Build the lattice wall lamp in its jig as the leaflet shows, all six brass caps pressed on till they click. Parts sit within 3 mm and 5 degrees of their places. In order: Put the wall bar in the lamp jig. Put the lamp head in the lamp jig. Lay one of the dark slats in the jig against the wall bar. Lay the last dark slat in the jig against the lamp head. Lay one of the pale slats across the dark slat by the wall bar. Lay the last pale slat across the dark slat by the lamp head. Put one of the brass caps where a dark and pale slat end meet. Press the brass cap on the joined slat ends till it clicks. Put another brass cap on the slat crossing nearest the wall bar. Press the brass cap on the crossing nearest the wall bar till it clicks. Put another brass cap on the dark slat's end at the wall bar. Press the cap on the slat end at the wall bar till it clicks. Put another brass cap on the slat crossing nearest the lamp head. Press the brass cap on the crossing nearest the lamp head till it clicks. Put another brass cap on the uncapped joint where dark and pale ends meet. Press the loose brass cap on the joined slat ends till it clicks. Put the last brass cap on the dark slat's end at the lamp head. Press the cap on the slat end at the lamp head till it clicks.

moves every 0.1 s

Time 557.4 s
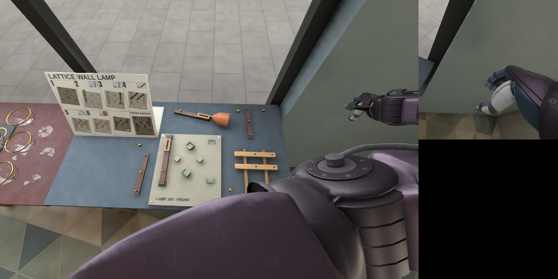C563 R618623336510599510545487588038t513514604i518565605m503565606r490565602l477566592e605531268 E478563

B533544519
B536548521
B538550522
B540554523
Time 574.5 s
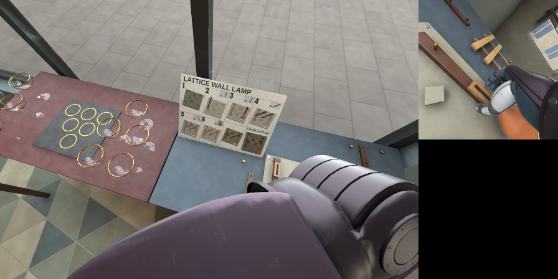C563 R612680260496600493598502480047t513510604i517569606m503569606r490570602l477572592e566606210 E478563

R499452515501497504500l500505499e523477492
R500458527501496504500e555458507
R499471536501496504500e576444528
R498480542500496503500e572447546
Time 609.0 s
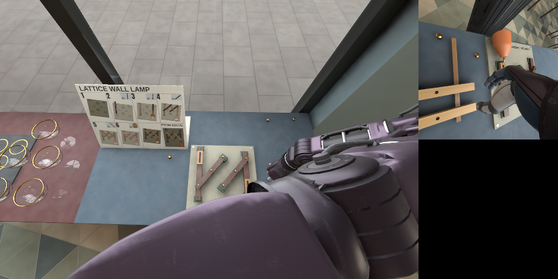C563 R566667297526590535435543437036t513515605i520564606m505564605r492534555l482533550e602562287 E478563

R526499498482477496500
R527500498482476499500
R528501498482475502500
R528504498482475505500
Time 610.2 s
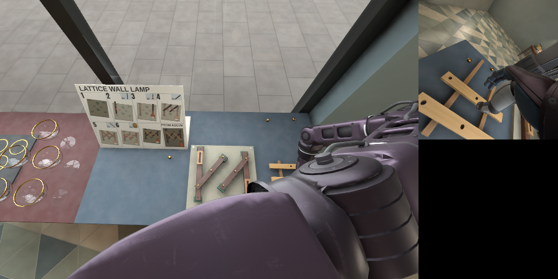C563 R588675295500600500498500400036t513515605i520564606m505564605r492534555l482533550e597573291 E478563

hold
hold
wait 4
R499507499
R499514499e493511505
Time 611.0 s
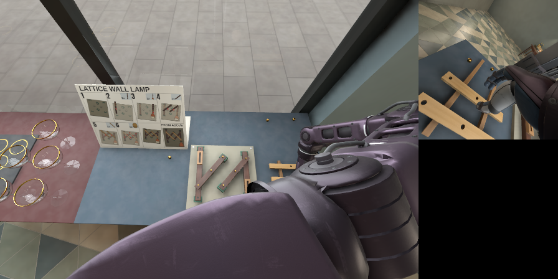C563 R588676295500600500498500400036t513515605i520564606m505564605r492534555l482533550e597574291 E478563

R498519499
R498521499
R499518498
R499511499
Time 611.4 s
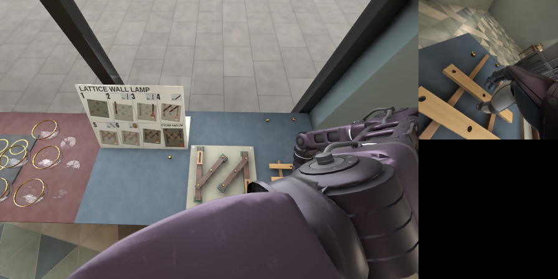C563 R588685294500600500498500400036t513515605i520564606m505564605r492534555l482533550e593581293 E478563

R499504500
R499501500
hold
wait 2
Rt500512500i500488500m500488500
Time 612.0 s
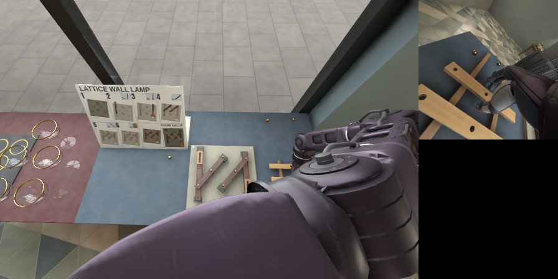C563 R588686294500600500498500400036t513515605i520564606m505564605r492534555l482533550e592582293 E478563

hold
Rt500504499i500497499m500499499
Rt500505498i500498499m500499499r500500498l500500498
Rt500506498
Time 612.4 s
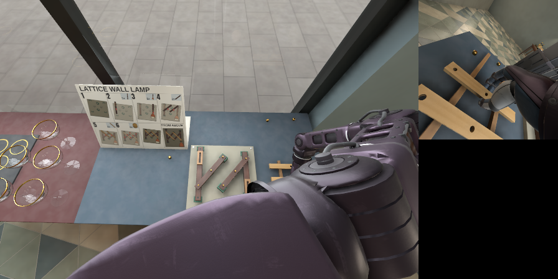C563 R588686294500600500498500400021t513523604i520556605m506557605r492534555l482533550e592582293 E478563

Rm500497500r500500497
Ri500497499l501500498
hold
Rr500501498l500501498
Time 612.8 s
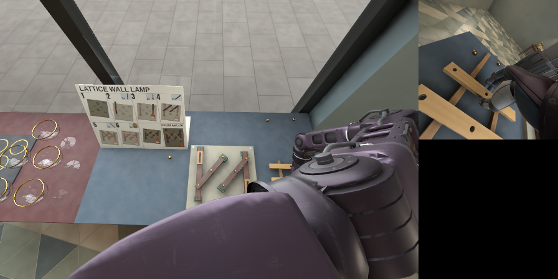C563 R588686294500600500498500400019t513524604i520555605m506556605r492534552l482533547e592582293 E478563

hold
hold
R499488500500501500500
R496475500500502500500
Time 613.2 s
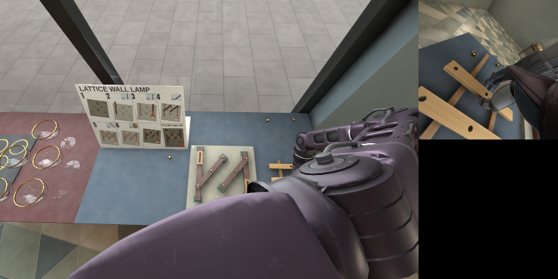C563 R588683294500600500497500400019t513524604i520555605m506556605r492535550l482534546e593580293 E478563

R485462501500506500500
R470456502500511500500
R453466503500515500500
R440482505500517501500
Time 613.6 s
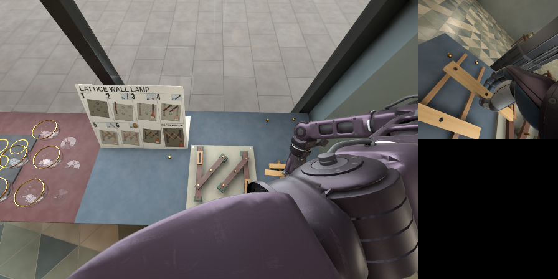C563 R574668296501600501481501402019t513524604i520555605m506556605r492535550l482534546e598569292 E478563

R433493506499518501500
R431498507499519501500
R431500506500519500500
R430500506500520500500t502504500m499497499e482519516
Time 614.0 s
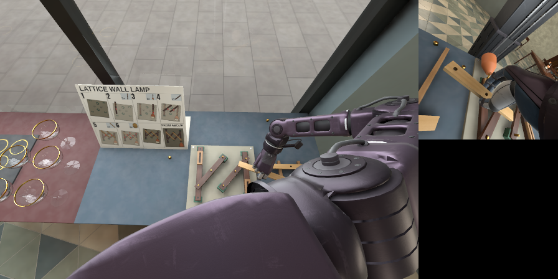C563 R545667298500600500455500411019t513524604i520555605m506556605r492535550l482534546e593576296 E478563

R431499505500520501500
R432499506500519501500
R432500505500518500500t500505499i499498500m500498499
R433501505500517500500
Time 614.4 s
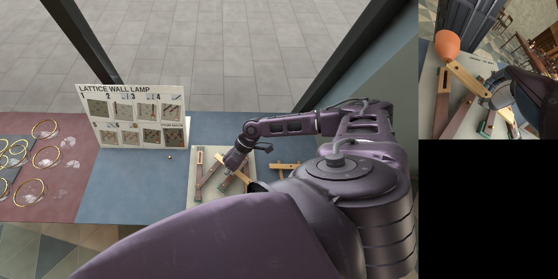C563 R517667300501600500433500426019t514524605i520555605m505555605r492535550l482534546e584585302 E478563

R440505504500515501500
R450509504500512501500
R468514502501508500500
R484515501501504500500
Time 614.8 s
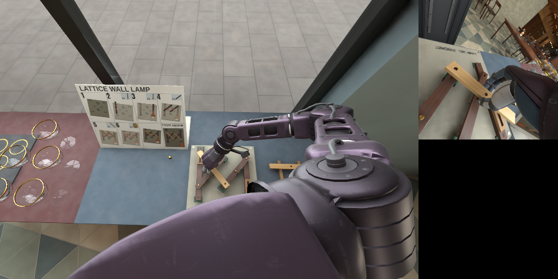C563 R500672302500600500423500437019t513524605i519556605m505555605r492535550l482534546e572594306 E478563

R495510499
R499503500
hold
hold
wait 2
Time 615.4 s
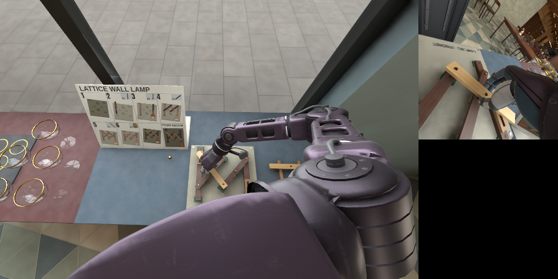C563 R499673302500600500422500437019t513524605i519555605m505555605r492535550l482534546e570596306 E478563

Rt499505498
hold
hold
hold
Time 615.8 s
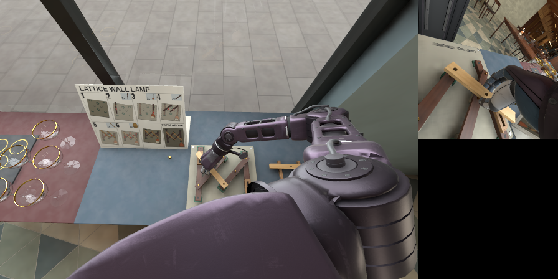C563 R499673302500600500422500437019t513524604i519555605m505556605r492535550l482534546e570596306 E478563

hold
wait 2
R500501499500501500500
R501503499
R501503499
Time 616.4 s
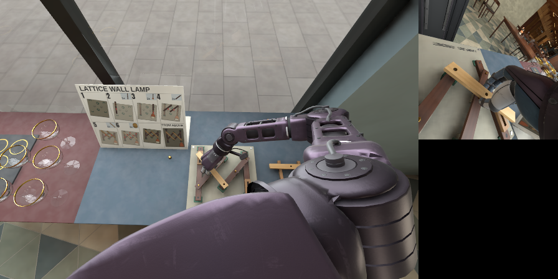C563 R500674302500600500422500438019t512524604i519555605m505556605r492535550l482534546e571596306 E478563

R500502499
R499502499
R499502500
R499502500
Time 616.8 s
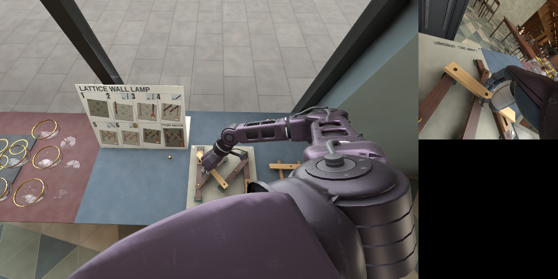C563 R500675302500600500422500438019t512524604i519555605m505556605r492535550l482534546e570597305 E478563

R499503499
R499504499
R499504499
hold
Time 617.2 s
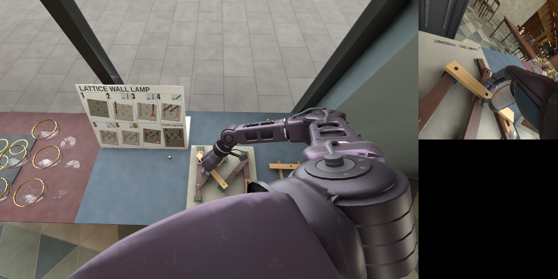C563 R500677302500600500422500438019t512524604i519555605m505556605r492535550l482534546e570597305 E478563

hold
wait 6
R500500500500501500500
hold
R499501499
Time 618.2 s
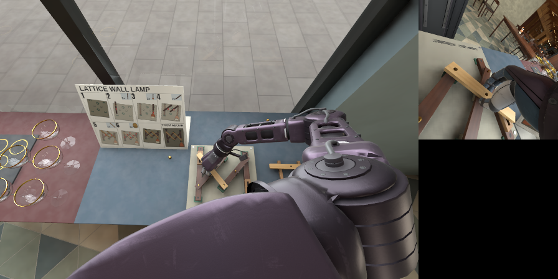C563 R500677302500600500421500438019t512524604i519555605m505556605r492535550l482534546e570597305 E478563

R499503499
R499503499
R499503500
hold
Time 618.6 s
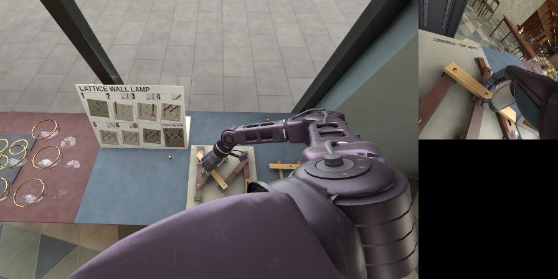C563 R500678302500600500421500438019t512524604i519555605m505556605r492535550l482534546e569598305 E478563

R499501499
hold
hold
hold
hold
